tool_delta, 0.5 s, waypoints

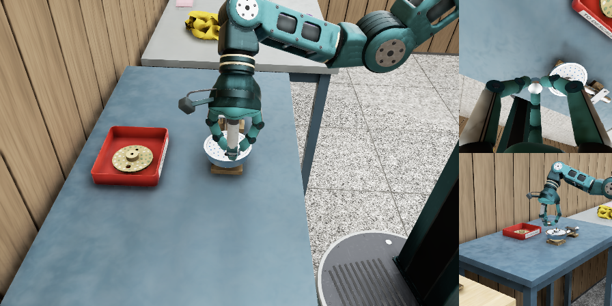R 17 479 576, 0 100 0, 7 0 100, 21, tips 0 -18 152, 16 9 151, -16 9 151. Base. Camera 606, 1 65 76, 100 -2 0

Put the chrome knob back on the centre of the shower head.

R515586500500499469485t500512495i486492492m515492492 B500500500
